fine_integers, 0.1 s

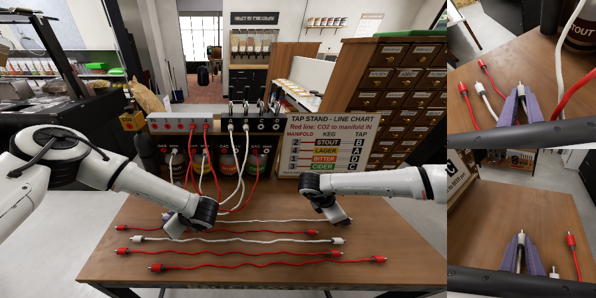R 456 -436 17, 1 -71 -71, -100 -1 0, 16. L 462 202 17, 37 61 -71, 86 -52 0, 17. Base. Head 0 35. Camera 157 0 534, 82 0 -57, 0 -100 0
45554,-43586,1698,17670,-17548,7353,1620,46227,20216,1702,-22627,-12798,-9427,1654,0,0,0,1,6112

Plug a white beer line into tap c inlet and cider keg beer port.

45454,-43686,1499,17670,-17548,7353,38,46255,20302,1503,-22633,-12786,-9419,0,-2,2,1,5,6112
